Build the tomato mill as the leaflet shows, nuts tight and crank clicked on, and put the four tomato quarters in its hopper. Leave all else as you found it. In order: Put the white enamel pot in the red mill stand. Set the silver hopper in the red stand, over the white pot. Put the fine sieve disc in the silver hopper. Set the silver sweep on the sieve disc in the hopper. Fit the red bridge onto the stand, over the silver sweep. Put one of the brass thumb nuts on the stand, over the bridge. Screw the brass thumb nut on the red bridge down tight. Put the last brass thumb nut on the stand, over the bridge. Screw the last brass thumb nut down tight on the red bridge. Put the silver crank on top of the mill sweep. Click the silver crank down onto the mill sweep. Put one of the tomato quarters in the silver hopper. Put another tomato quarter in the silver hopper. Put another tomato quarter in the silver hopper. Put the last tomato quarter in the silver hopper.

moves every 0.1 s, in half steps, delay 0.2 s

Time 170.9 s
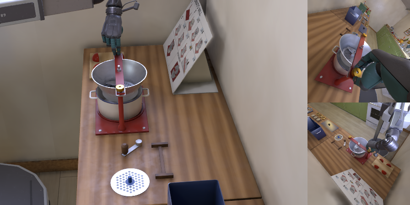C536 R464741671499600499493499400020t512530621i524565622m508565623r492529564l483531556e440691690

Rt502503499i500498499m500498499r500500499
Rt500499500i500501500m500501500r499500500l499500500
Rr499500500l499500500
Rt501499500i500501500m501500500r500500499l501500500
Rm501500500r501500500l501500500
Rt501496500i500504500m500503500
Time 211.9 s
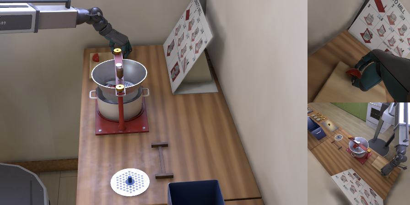C536 R463782734500600499600500500025t516527622i524566623m506569622r491531578l481532570e416725716

Rt500505500i500493499m500496500
Rt500506500m500495500
Rt500502499i499499500m500495500
Rm500494500
Rm500493499
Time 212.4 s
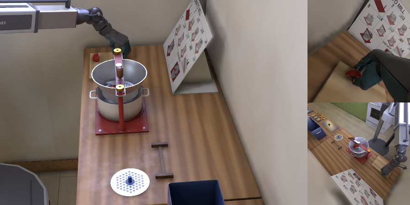C536 R463782734500600499600500500021t515528623i525563623m506565624r491531578l481532570e416725715

Ri500498500m500496499
Rt501508498i500496499m500495497r500500498l501500499
Rt501510498i500496499m500495497r500499496l502499496
R501498497i499496499r500499496
R501478497r500499496l502499496
R499454494500502500500r500499496l501500497
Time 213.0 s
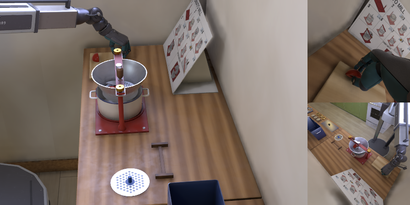C536 R463782734500600499600500500020t515527622i524563623m506563623r492531576l482531568e416725715

R496428479502512499500r500499496l501500497
R494414462504522500500r500499496
R493414452504530500500r500499496l501500498
R492424448504536498500
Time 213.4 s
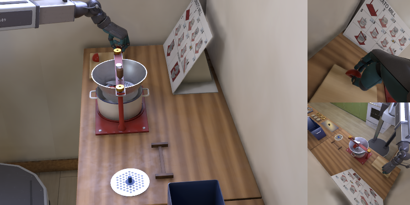C536 R462770731500600500600500494020t515528623i524563623m506563623r492530572l483531563e414717714

R492432444504538498500r500500497
R491436439504538498500
R492438437504538498500r500500497
R491442433504540498500
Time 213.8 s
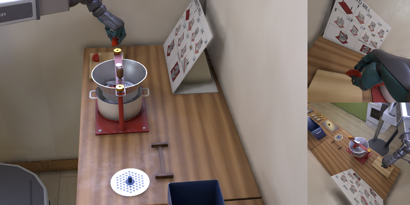C536 R460753719502600504595499468020t515528623i524563623m506563623r492529569l483531561e411703709

R492448428504540498500
R493454425503538496500
R492458423503538496500
R492462419503538496500
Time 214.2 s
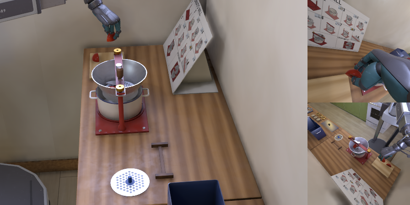C536 R457741704506600506581499441020t515528623i524563623m506563623r492529568l483531561e409692702

R493470416501538497500
R492476414501540497500
R491482412500540496500
R493490412500538496500
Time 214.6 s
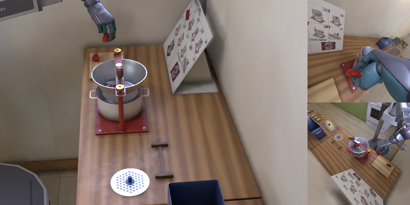C536 R455733687510599506561499421020t515528623i524563623m506563623r492529568l483531561e408686692

R495500411500538496500
R497506410500538496500
R498512411500538496500
R497520414500538496500
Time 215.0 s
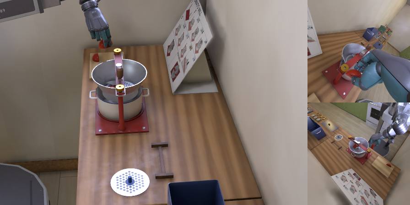C536 R453731668516599504535498406020t515528623i524563623m506563623r492529568l483531561e409684682

R498532416498532496500
R503540422499522498500
R509546448499512498500
R516550474
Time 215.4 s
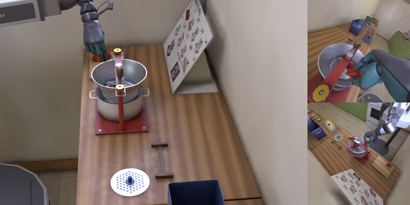C536 R452737649519598499510497401020t515528623i524563623m506563623r492529568l483531561e412688670

R520556487
R525558492
R522550495t500505498i500499500m500498499r499501501l500500502
R516540496t500499499i500506500m500505499r499500503
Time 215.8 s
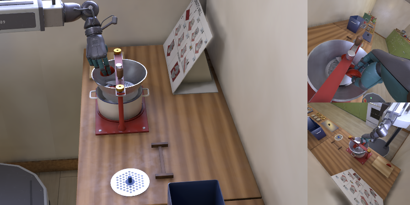C536 R456749643520598498507497400020t515528623i524563623m506563623r492529568l483531561e416698665

R510522497t500495499i500509500m500509499r500500503l499501508
Rt500494500i500509500m500509500r500501503
Rm500505500r500501503
Ri500502499r500501503
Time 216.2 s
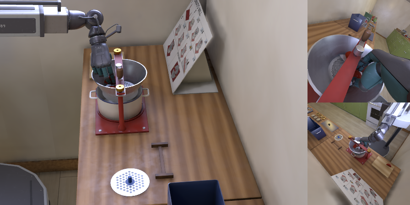C536 R459756642520598498507497400029t515525622i524570624m506570623r492529572l482531565e419705664

Rr500501503l501501502
Rr499501503l501501502
hold
hold
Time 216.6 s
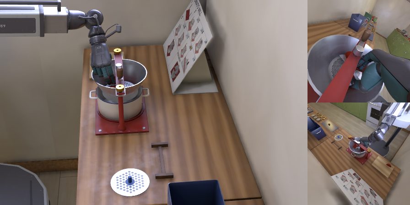C536 R459755642520598498507497400036t515522622i524573623m506573623r492531576l482532569e419705664

R494480501
R484456504
R476436506
R475430508
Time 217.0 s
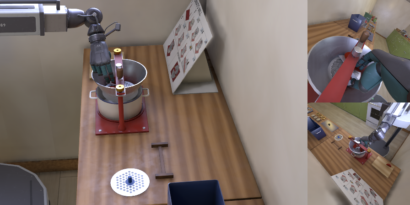C536 R458752643520598498507497400036t515522622i524573623m506573623r491532578l482532570e419703665

R482444518
R492460533499496503500
R499468555499484503500
R500470570500472504500
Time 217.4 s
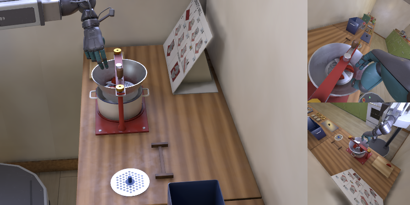C536 R453739646520598498508497400036t515522622i524573623m506573623r491532578l482532570e413692666

R497476573500466504500
R496482572502464504500
R497486569502464504500
R496490567500464504500
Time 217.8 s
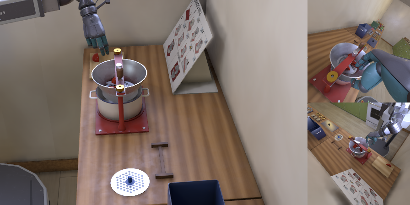C536 R452733661517599502529497404036t515522622i524573623m506573623r491532578l482532570e410686676

R492494567500464504500
R490496568500464504500
R490498568500464504500
R490502568499462503500
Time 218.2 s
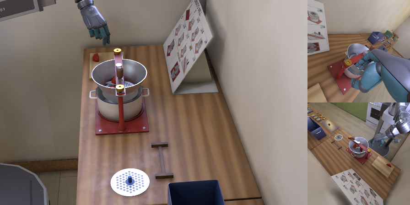C536 R450731677513599505554498416036t515522622i524573623m506573623r491532578l482532570e404684683

R487506567499462503500
R486508565499464503500
R486512565499464503500
R483518565497464504500
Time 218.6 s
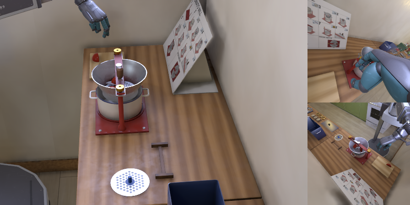C536 R447731693508599507575498434036t515522622i524573623m506573623r491532578l482532570e399684691

R483524563497464504500
R483526560499464503500
R483530558499464503500
R483536556499464503500
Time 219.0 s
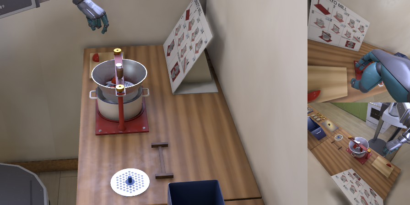C536 R442736707504600505591499458036t515522622i524573623m506573623r491532578l482532570e394687697

R483542551497462504500
R483546547496464502500
R484552544498464501500
R486556539498464501500
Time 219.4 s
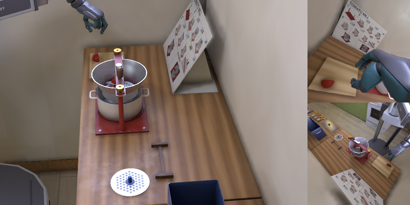C536 R438744720501600503599500485036t515522622i524573623m506573623r491532578l482532570e391692702

R489560530498464501500
R490564525498464501500
R491572518498468501500
R493576513498472501500
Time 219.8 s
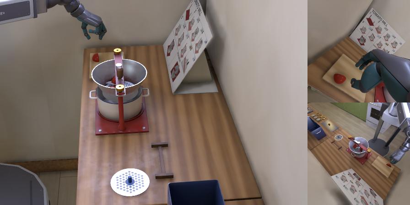C536 R435757728500600501599500513036t515522622i524573623m506573623r491532578l482532570e389702704

R497564508498482501500
R501546502500492500500
R502524499
hold
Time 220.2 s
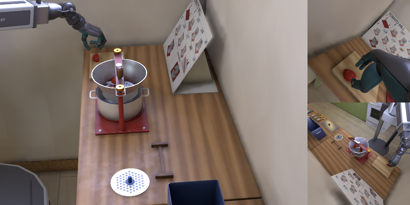C536 R433772731500600499595501530036t515522622i524573623m506573623r491532578l482532570e390714704

R501500497
hold
R502502499
R504518498501502502500
R504534500501506502500t500502500m500499500
R503538501t500505500i500496500m500495500
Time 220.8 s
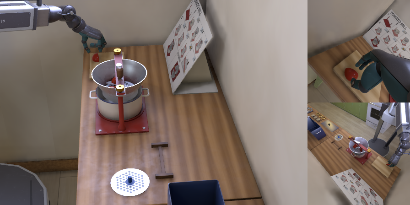C536 R433774731500600499595501530036t515522622i524573623m506573623r491532578l482532570e390717703

R502532499
R501520497t500505500i500496500m500495500
Rt500504500i500496500m500495500
R502500499t499504500i500496500m500495500
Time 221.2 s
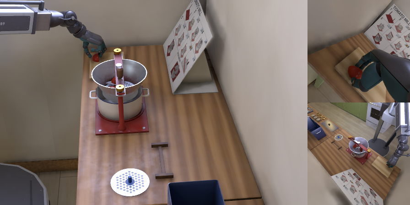C536 R433782731499600500596501528029t515526622i524570623m506569623r491532578l482532570e390723704

Rt499505500i500495500m500495500
Rt500506500i500494500m500494500
Rt500502499i500494499m500498499
Ri499492499
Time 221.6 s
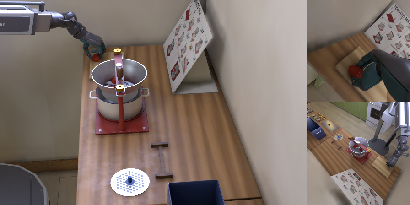C536 R433782731499600500596501528025t515527623i524568623m506567624r491532578l482532570e390724704

hold
Rt501505499i499498500m500498499
Rt501510498i499496499m500495499r500499498l501500499
Rr501499496l501499496
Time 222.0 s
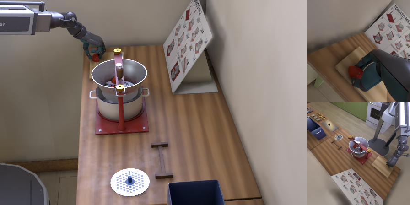C536 R433782731499600500596501528025t514525623i524565623m507566623r491532578l482532570e390724704

Rl502499496
R502498499r500499496l502499496
R503478496r500499496l501500496
R505454493500502500500r500499496l501500497
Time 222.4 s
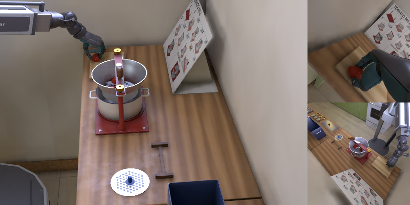C536 R433782731499600500596501528025t514526623i524565623m507565623r492531575l482531567e390724704

R517432480497510499500r500499496l501500498
R531416464496518500500r500499496l501500498
R539414453492526502500
R543418447490534503500r500500497
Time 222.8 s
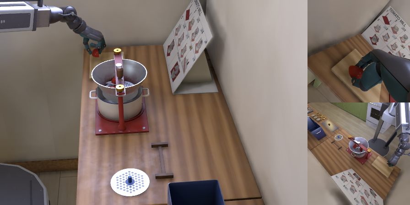C536 R435773729499600499597501525024t514526623i524565623m507565623r492530571l483531563e391716704

R547422442490536503500
R549426437490536503500
R549434433488538504500
R551438429489538505500
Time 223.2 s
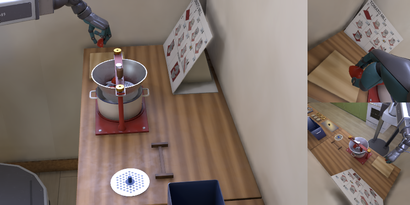C536 R443754718497600493600503501024t514526623i524565623m507565623r492529569l483531561e398701702

R554444425490538507500
R556450420490538507500
R556456415490538507500
R556462411490536507500
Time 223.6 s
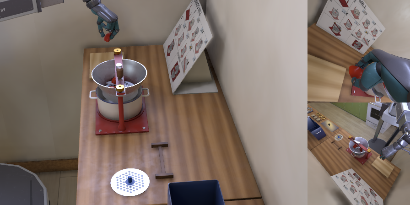C536 R454740703490599489596507473024t514526623i524565623m507565623r492529569l483531561e410689699

R555470409490536507500
R555480405493538508500
R554492403493538508500
R551502402493538508500
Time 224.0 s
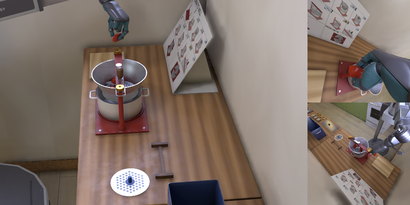C536 R465732684481597486584509447024t514526623i524565623m507565623r492529569l483531561e427681691

R548514401494536510500
R545524403496534509500
R540536410497528508500
R529546425496520506500
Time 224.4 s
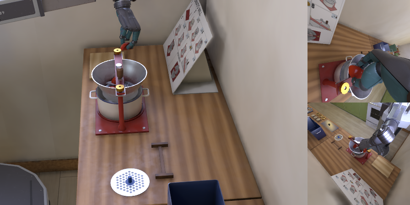C536 R475732663471595490565512425024t514526623i524565623m507565623r492529569l483531561e446681679

R513550451
R496552475
R486558489500500500500
R482562496
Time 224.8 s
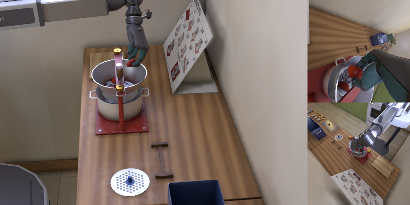C536 R481741647465593493552513415024t514526623i524565623m507565623r492529569l483531561e457689667

R484552499t501506498i499498500m499499499r499501501l500500502
R487540500t501501499i500504500m499504499r499501504l500501506
R493522499t501497499i500507499m500507499r499502506l500501505
Rt501495500m500507500l500500506
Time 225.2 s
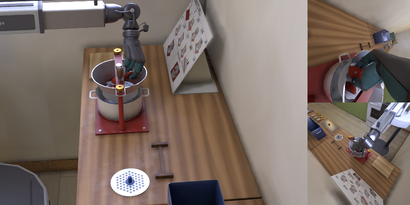C536 R478753645465593493552513415025t514526623i524566623m507566624r492529569l483531561e454700665

Ri500504500r500501503l500500505
Rt500498500m500502500r500500502
R502496499r500500502
R509478500l500501502
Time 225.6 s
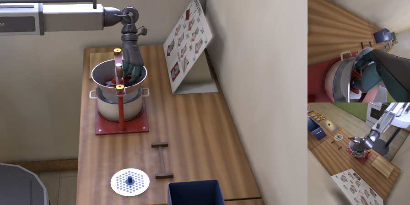C536 R477756645465593493552513415035t515522622i524573623m506573623r491531576l482531567e453702665

R516458501
R521438501
R521428503l500501501
R514436513
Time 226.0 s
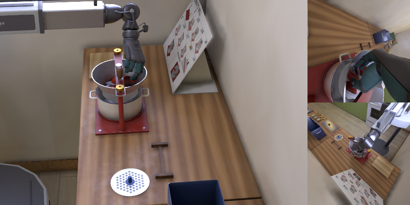C536 R478751646465593493552513415036t515522622i524573623m506574623r491531578l482531570e454698666

R506446526
R500436540
R497422551
R498416548
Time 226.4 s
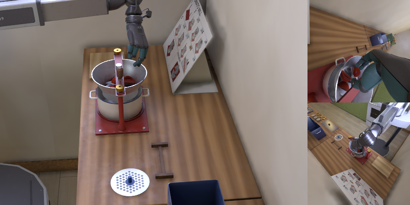C536 R481737649465593493552513415036t515522622i524573623m506574623r491531578l482532570e457686668

R499420538
R501442524
R502466513
R503484505
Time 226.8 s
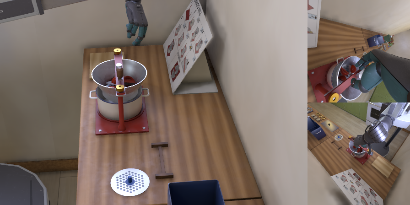C536 R481719659465593493552513415036t515522622i524573623m506574623r491531578l482532570e457671677

hold
hold
hold
hold
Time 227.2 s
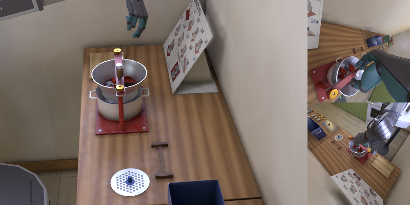C536 R481715661465593493552513415036t515522622i524573623m506574623r491531578l482532570e458666679

hold
hold
hold
hold
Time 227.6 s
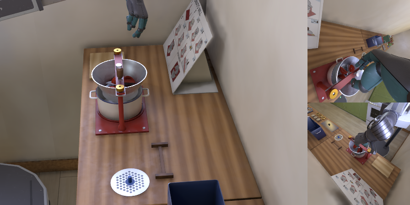C536 R481715661465593493552513415036t515522622i524573623m506574623r491531578l482532570e458667679

hold
hold
hold
hold
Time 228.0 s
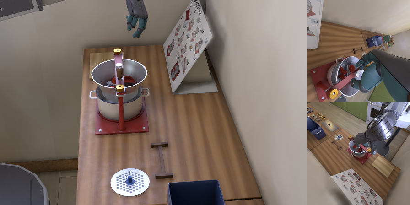C536 R481715661465593493552513415036t515522622i524573623m506574623r491531578l482532570e458667679

done
